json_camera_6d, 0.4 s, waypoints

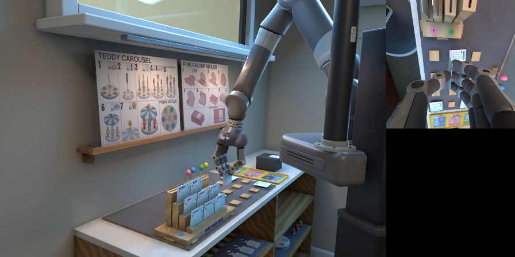R 138 161 1282, -12 96 24, -83 -23 51, 0, tips 0 -12 175, 30 10 178, 0 9 178, -30 8 178. Base. Camera 478, 3 -99 -14
{"arm": {"position": [0.138, 0.161, 1.282], "rotation": [-0.551, 0.134, -0.824, -0.826, -0.230, 0.515], "gripper": 0.000, "thumb": [0.000, -0.012, 0.175], "index": [0.030, 0.010, 0.178], "middle": [0.000, 0.009, 0.178], "ring": [-0.030, 0.008, 0.178]}, "base": [0.000, 0.000, 0.000]}

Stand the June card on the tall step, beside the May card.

{"arm": {"position": [0.078, 0.134, 1.177], "rotation": [-0.541, 0.174, -0.823, -0.838, -0.195, 0.510], "gripper": 0.000, "thumb": [0.000, -0.005, 0.173], "index": [0.030, 0.007, 0.177], "middle": [0.000, 0.006, 0.177], "ring": [-0.030, 0.005, 0.177]}, "base": [0.000, 0.000, 0.000]}
